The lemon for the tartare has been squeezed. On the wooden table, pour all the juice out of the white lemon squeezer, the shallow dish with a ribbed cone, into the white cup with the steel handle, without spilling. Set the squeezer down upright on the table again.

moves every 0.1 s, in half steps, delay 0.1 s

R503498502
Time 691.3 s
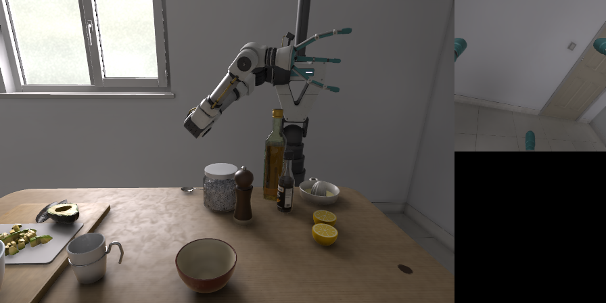C517 R590495470595507470470504405175t500404700i583548700m417548700e471556522

B501498502
B504491508
B509482515
B514473523
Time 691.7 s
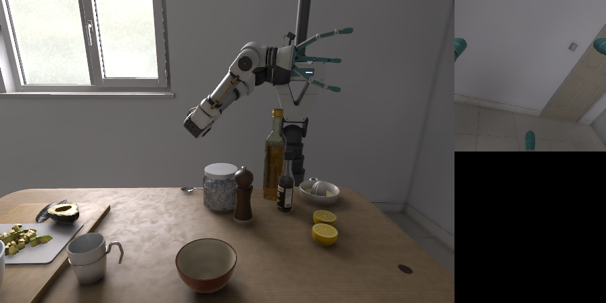C517 R591495469596507472471504404175t500404700i583548700m417548700e470556520

B518464530
B522457536
B525452541
B528448546
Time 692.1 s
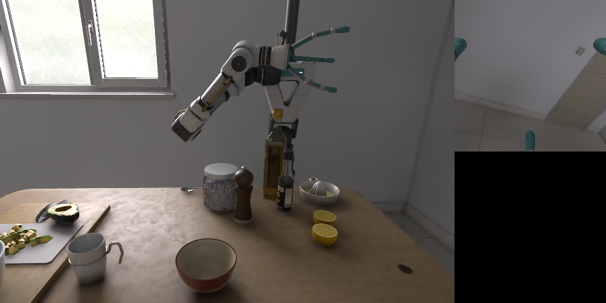C517 R584495463598507481481504402175t500404700i583548700m417548700e460556505

B531444549
B532442551
B533440552
B533440553
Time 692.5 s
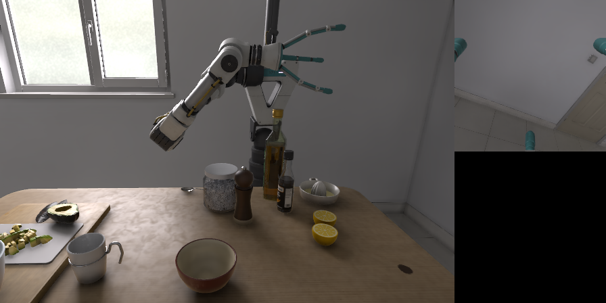C517 R575495453600507496495504400175t500404700i583548700m417548700e447556477

B532442552
B530445549
B528448545
B525453541
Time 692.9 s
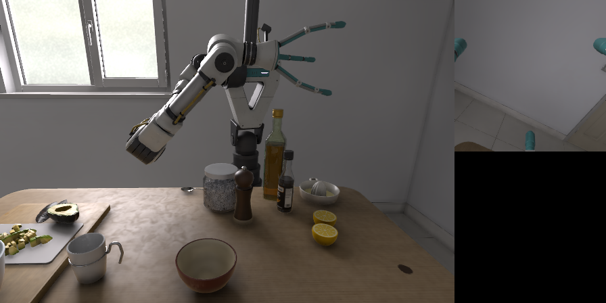C517 R568495441599507511511504401175t500404700i583548700m417548700e439556445

B522459535
B518466529
B513474522
B508483515
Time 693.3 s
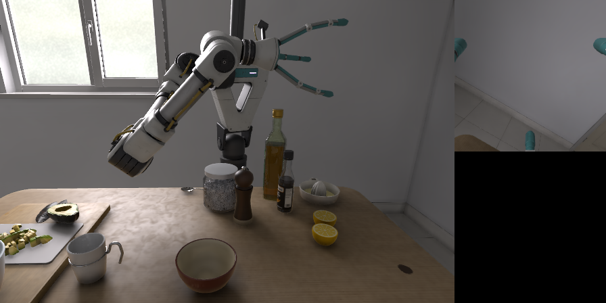C517 R565495432598507521521504402175t500404700i583548700m417548700e436556421

B504492507
hold
hold
hold
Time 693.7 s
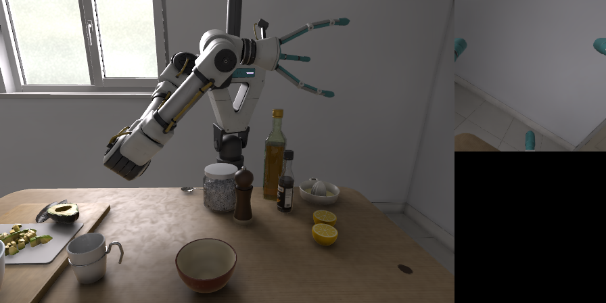C517 R565495431597507523523504403175t500404700i583548700m417548700e437555415

hold
hold
hold
hold
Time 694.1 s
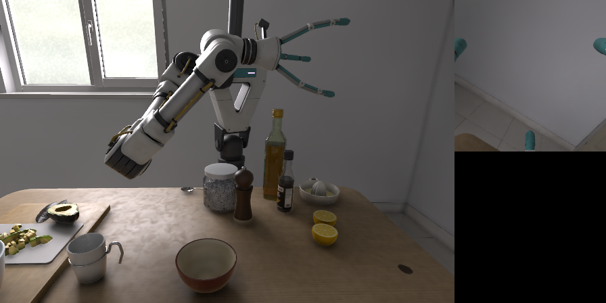C517 R565495431597507523523504403175t500404700i583548700m417548700e436556415

hold
hold
R507504507498500503500
R511512512494498506500
R522528521491496511500
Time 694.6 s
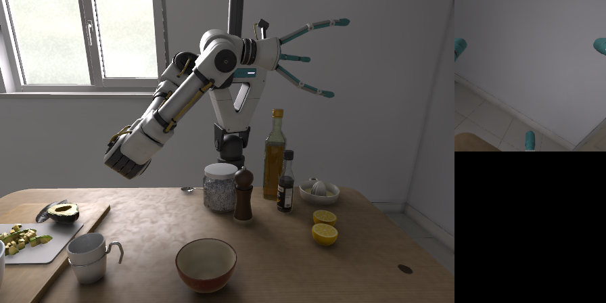C517 R565495431597508523523504403175t500404700i583548700m417548700e436556415

R533542529486494515500
R544560536480492523500
R549572542475490527500
R551580543472490532500
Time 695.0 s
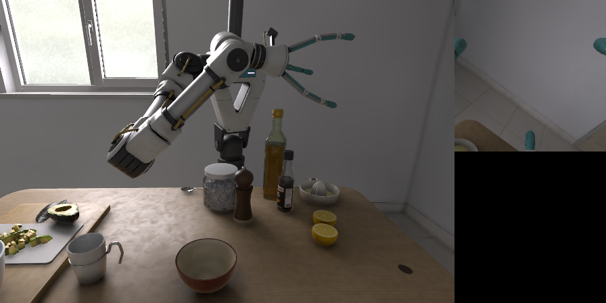C517 R570503435595517525526498403175t500404700i583548700m417548700e439554413

R549582542472490532500
R545580537471488533500
R540578531474488533500
R531568525476490530500
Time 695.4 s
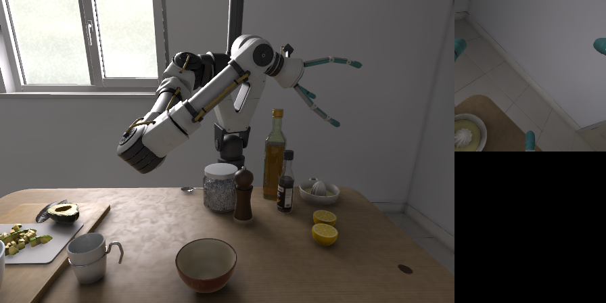C517 R578521443587541526534486407175t500404700i583548700m417548700e449548407

R526554519479492525500
R517538514485496516500
R511524509491496511500
R506512506496498507500
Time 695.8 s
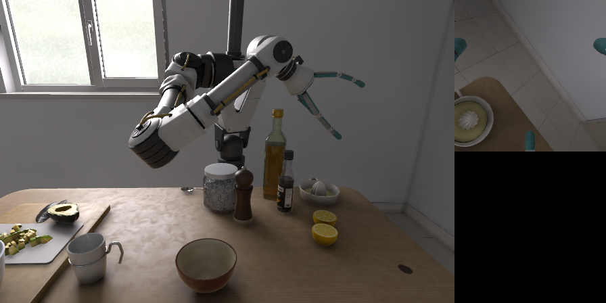C517 R582531445580555525540481410175t500404700i583548700m417548700e457543403

R502502504
hold
hold
R501498503
hold
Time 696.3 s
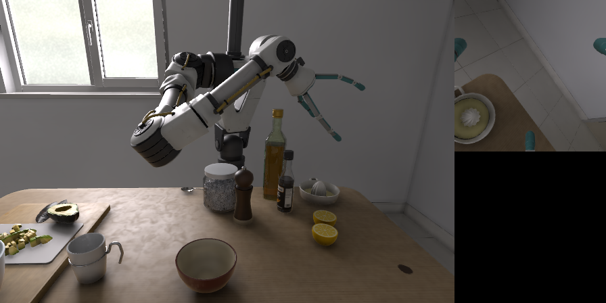C517 R582532446578557524542481411175t500404700i583548700m417548700e459542403

R502498504
R501496506
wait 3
R501504503498500503500t500503500i498499500m502499500
R501510503497500508500t500508500i493496500m507496500
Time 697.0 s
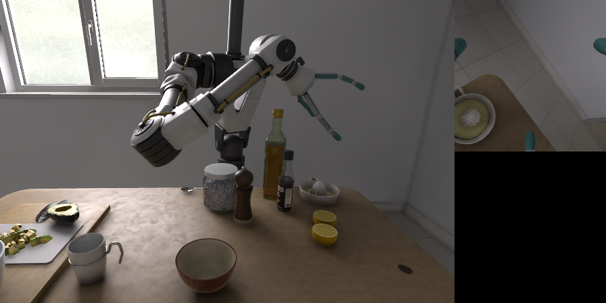C517 R582532446578557524542481411175t500404700i583548700m417548700e459542403

R501522503495500516500t500512500i490494500m510494500
R501532503495502523500t500510500i491495500m509495500
R499546504492502531500t500504501i495497501m505497501
R499556504489502538500t500501500i499500500m501500500
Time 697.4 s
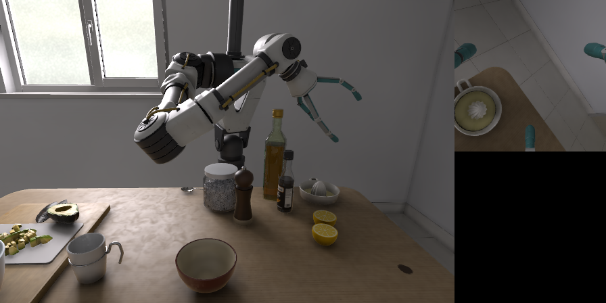C517 R582537446572566522543482412153t500417700i572541700m428541700e462539401

R499562504489502543500t500502500i498499500m502499500
R498564503489502546500t500505500i495497501m505497501
R498566503489502546500t500500499i500500499m500500499
R498566503489502546500t500502500i497498500m503498500
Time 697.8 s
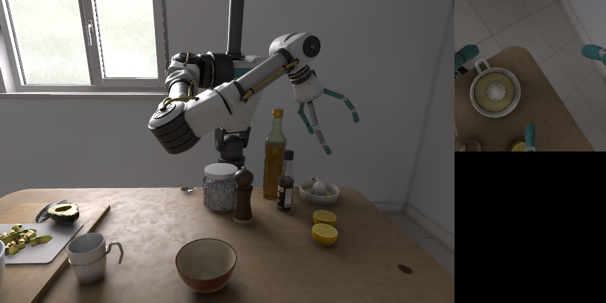C517 R580550446553583517546488412146t500420700i568540701m432540701e471533399

R501568503488502544500t500498500i502501499m498501499
R501568503488502544500t500499500
R499568504488502544500
R501568506489502546500e572474511
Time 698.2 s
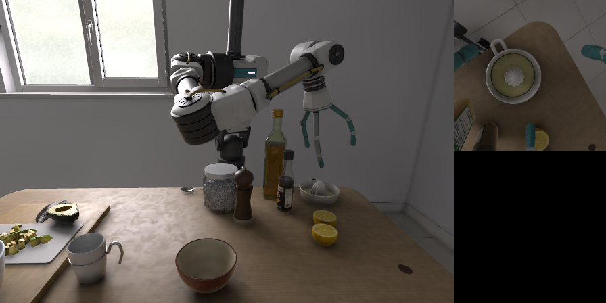C517 R578563446529595510547495412149t500419700i570540700m430540700e484528399

R501570506489502546500e570456510
R501570503489502543500e567446511
R499574502489502538500e562462515
R501576503491502535500e556476517
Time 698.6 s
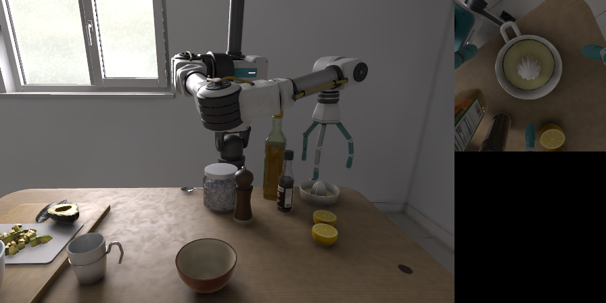C517 R576576446502600504547502412149t500419700i570540700m430540700e497521401

R501574503494500524500e541486515
R501564503t500503500i498499500m502499500e521496509
R499556502498500503500t500505500i496498500m504498500
R499548502t500505500i496498500m504498500
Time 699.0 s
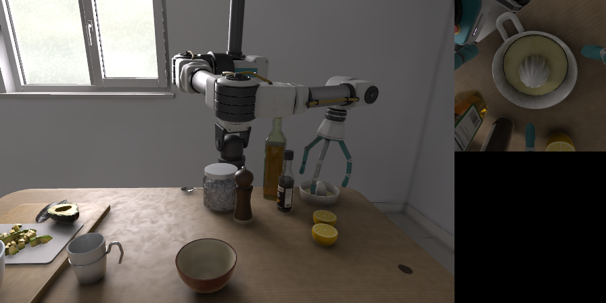C517 R576588445488599500546506411148t500419700i570540700m430540700e505517404

R500538500t500501500i499500500m501500500
R501528503500500500500t500505501i494496501m506496501
R501516503t500502500i498499500m502499500
Rt500503500i496498500m504498500
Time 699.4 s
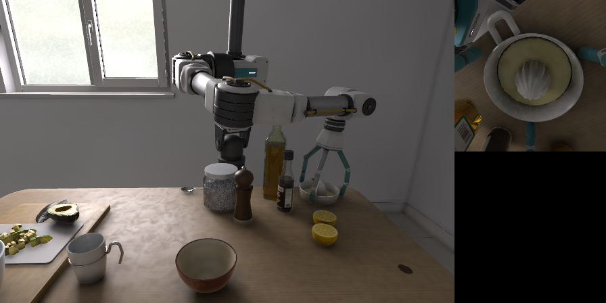C517 R575596445488599500546506411135t500426700i564537700m436537700e505520404

Rt500504500i496497500m504498500
Rt500499500i501500500m499500500
Rt500498500
Rt500502500i498499500m501499500
Ri497498500
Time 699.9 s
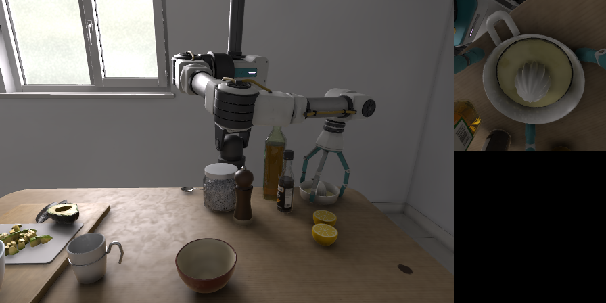C517 R575596445488599500546506411133t500426700i563536700m437536700e505521405

R499500504i497498500
Rt500504500i497498500m503498500
Ri497498500m503498500
Rt500504500i496498500m503498500
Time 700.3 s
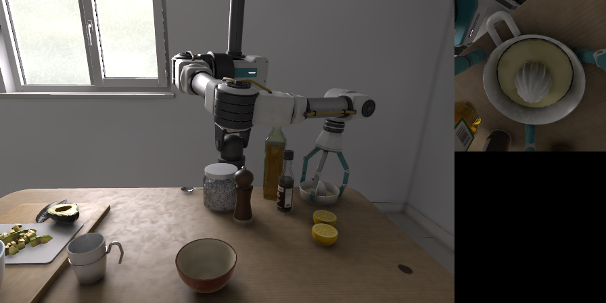C517 R575597446488599500546506411125t500431700i559534700m440534700e505521405

Rt500504500i496498500m504498500
R501498503502500501500i500501500
Rt500504500i501501500m499501500
Rt500504500m499501500
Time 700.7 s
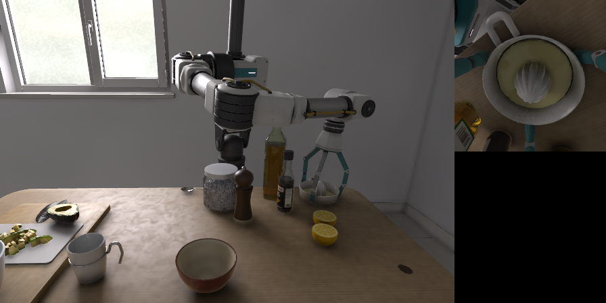C517 R575597446488599500546506411118t500436700i557533700m443533700e505521405

Rt500499500i499500500m501500500
R501494503498500499500t500502500i494496500m507496500
R501488503
R499476504492500497500t500503500
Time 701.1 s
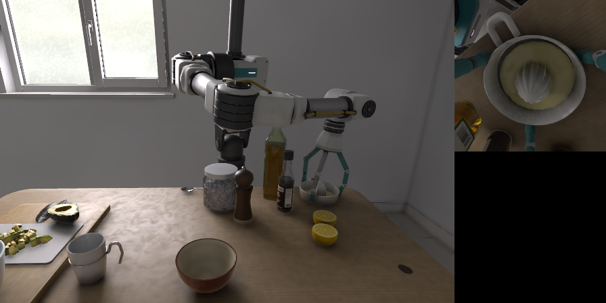C517 R575597446488599501546506411118t500437700i558534700m442533700e505521405

R498462506488500497500
R498448511480500494500
R497436512476500494500
R497430508472502491500
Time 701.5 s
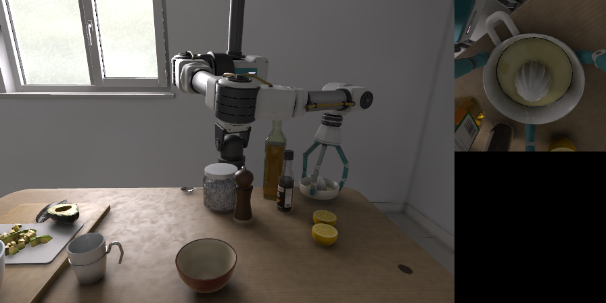C517 R575592446490599496546501411116t500438700i557533700m444532700e506517404

R497428498472504491500e516424501
R498430484477506492500e506414499
R498436470483508493500e493422496
R497446453489510495500
